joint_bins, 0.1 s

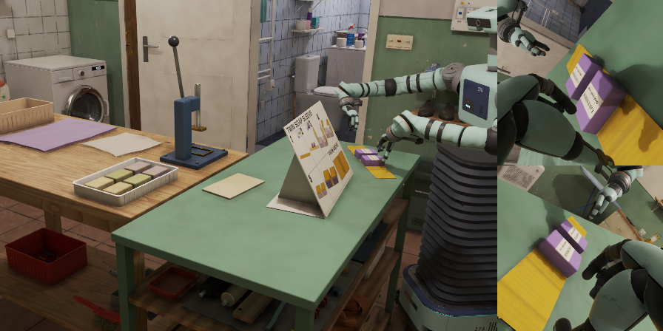R joints 59 54 -46 79 140 -80 -44, 536 -168 934, 0 24 -97, 1 97 24, 32, tips 13 9 95, 13 71 96, 5 37 62. L joints 58 57 -49 97 118 -63 -40, 518 133 923, 22 -14 -97, 3 99 -14, 32, tips 13 -9 107, 13 -70 92, 5 -37 62. Torso joints 243. Base. Camera 1225 1824 1504, -11 -93 -34, -99 11 3

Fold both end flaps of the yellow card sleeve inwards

123 127 128 130 124 132 125 91 128 131 127 129 125 128 128 128 128 126 129 130 114 150 114 120 110 128 127 127 128 128 128 128 128 128 128 128 128 128
